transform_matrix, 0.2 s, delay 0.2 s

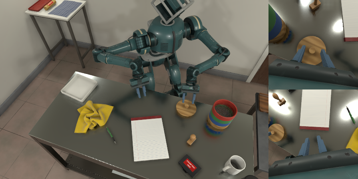R 428 -360 185, 42 0 -91, 0 -100 -1, 26. L 527 -66 86, 42 -24 -87, -50 -87 0, 52. Base. Camera 1121 -625 1162, -60 19 -78, 35 94 -5
right matrix: 0.909 -0.002 0.417 0.428 -0.004 -1.000 0.004 -0.360 0.417 -0.005 -0.909 0.185; gripper: 0.026
left matrix: 0.758 -0.497 0.422 0.527 -0.436 -0.867 -0.239 -0.066 0.485 -0.003 -0.874 0.086; gripper: 0.052
base: 0.000 0.000 0.000

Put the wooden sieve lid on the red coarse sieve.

right matrix: 0.909 -0.003 0.416 0.428 -0.004 -1.000 0.002 -0.360 0.416 -0.003 -0.909 0.185
left matrix: 0.758 -0.497 0.423 0.529 -0.436 -0.868 -0.239 -0.068 0.485 -0.003 -0.874 0.058
